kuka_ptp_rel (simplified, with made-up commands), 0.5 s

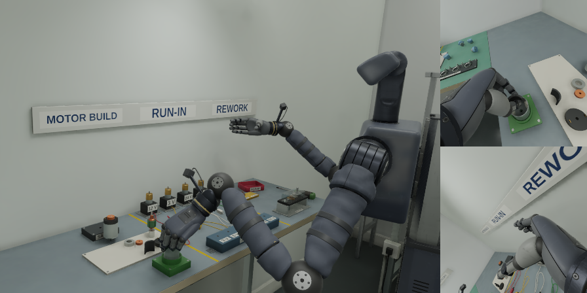R joints 32 36 -5 102 -87 47 -131, 596 -187 1144, 9 100 -1, 99 -9 9, 96, tips 15 -12 123, 21 106 124, 4 106 125, -13 107 122, -28 104 102. L joints 12 36 4 117 5 -102 85, 509 450 889, 38 -8 -92, -20 -98 0, 0, tips 15 -36 124, 16 -57 125, 7 -44 67, -10 -40 59, -21 -39 53. Torso joints 653. Base. Camera -36 1206 1374, 46 -86 -21, -88 -48 6

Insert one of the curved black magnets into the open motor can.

L: PTP_REL {A1 1.78, A2 1.40, A3 -4.60, A4 1.76, A5 -5.12, A6 -2.50, A7 -0.37}
L: GRIP(0.8)
L: SET_thumb({thumb_x 0.6, thumb_y 1.6, thumb_z 0.0})
L: SET_index({index_x 0.0, index_y -1.2, index_z 0.1})
